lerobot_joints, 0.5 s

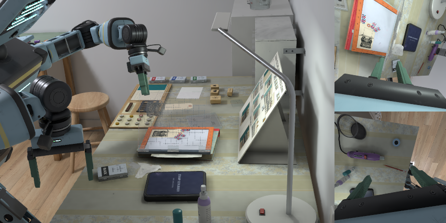R joints 141 66 -94 114 -76 102 -61, 438 -337 253, -2 -2 -100, -94 -35 2, 110. L joints 128 70 -88 113 106 -73 48, 492 286 224, 19 -41 -89, 5 -90 43, 34. Torso joints 372. Base. Camera 875 -1213 808, -19 90 -40, 98 17 -7
{"right_j1.pos": 141.0, "right_j2.pos": 65.8, "right_j3.pos": -94.4, "right_j4.pos": 114.5, "right_j5.pos": -75.7, "right_j6.pos": 101.6, "right_j7.pos": -60.7, "right_grip.pos": 100, "left_j1.pos": 127.7, "left_j2.pos": 70.5, "left_j3.pos": -87.8, "left_j4.pos": 112.8, "left_j5.pos": 106.4, "left_j6.pos": -72.9, "left_j7.pos": 47.6, "left_grip.pos": 31, "t1.pos": 371.9, "forward.pos": 0.0, "left.pos": 0.0, "turn_left.pos": 0.0}

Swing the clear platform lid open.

{"right_j1.pos": 141.0, "right_j2.pos": 65.7, "right_j3.pos": -94.4, "right_j4.pos": 114.4, "right_j5.pos": -75.7, "right_j6.pos": 101.6, "right_j7.pos": -60.8, "right_grip.pos": 100, "left_j1.pos": 137.2, "left_j2.pos": 53.5, "left_j3.pos": -92.0, "left_j4.pos": 127.1, "left_j5.pos": 82.5, "left_j6.pos": -82.3, "left_j7.pos": 77.0, "left_grip.pos": 31, "t1.pos": 371.7, "forward.pos": 0.1, "left.pos": 0.0, "turn_left.pos": 0.0}
